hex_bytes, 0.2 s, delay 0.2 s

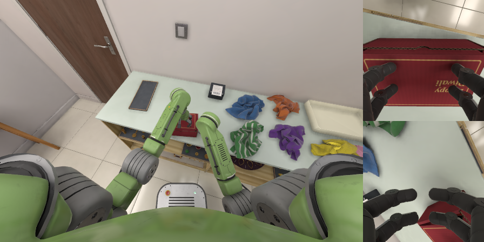R 167 627 352, 25 87 42, -67 47 -58, 14, tips 18 -15 131, 18 15 131, -18 15 130, -18 -15 130. L -4 644 400, 1 99 12, -99 0 10, 80, tips 19 48 147, 18 -48 146, -18 -48 147, -18 48 146. Base. Head 0 57. Camera 761, 0 84 54, 100 0 0

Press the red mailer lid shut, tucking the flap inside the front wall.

7A76C48326A17B2AE1E2B80080080080080080080080080080080080081480B8608008008005CE800800800800800800800800800800800800800800800800800
